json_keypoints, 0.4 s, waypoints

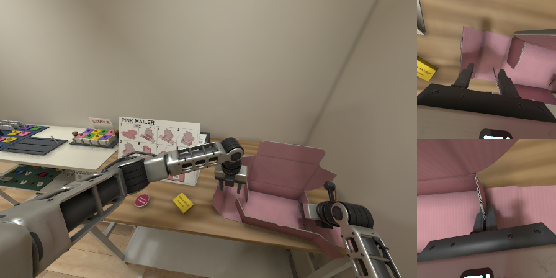R 500 -283 25, 52 6 -85, 13 -99 1, 2. L 480 20 92, 7 -6 -100, -1 -100 6, 55. Base. Camera 123 22 573, 80 20 -57, 24 -97 0
{"right": {"points": [436.8, -289.6, 127.4, 498.3, -271.5, 25.4, 501.1, -293.5, 25.6]}, "left": {"points": [471.7, 27.0, 211.6, 479.4, -18.0, 94.5, 480.3, 57.1, 89.8]}, "base": [0.0, 0.0, 0.000]}

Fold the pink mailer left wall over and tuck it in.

{"right": {"points": [436.9, -288.2, 111.7, 494.9, -270.6, 7.7, 497.6, -290.4, 7.8]}, "left": {"points": [477.2, 106.2, 214.6, 484.8, 60.5, 97.7, 485.7, 135.6, 92.6]}, "base": [-0.1, 0.1, 0.000]}
